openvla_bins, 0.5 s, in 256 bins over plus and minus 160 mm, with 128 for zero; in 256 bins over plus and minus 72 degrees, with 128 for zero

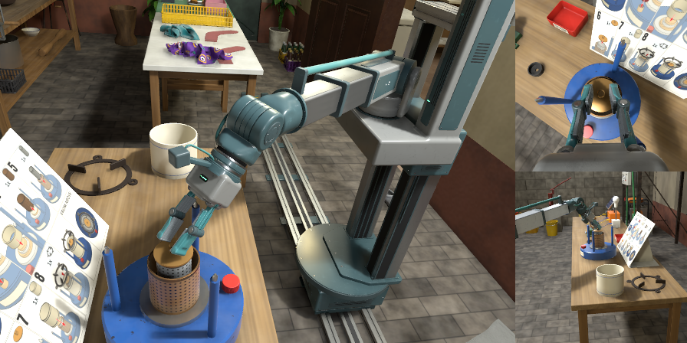R -133 109 601, -57 82 0, -67 -46 58, 28. Camera 637, 10 -83 -55

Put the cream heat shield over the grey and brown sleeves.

120 63 166 127 134 132 74
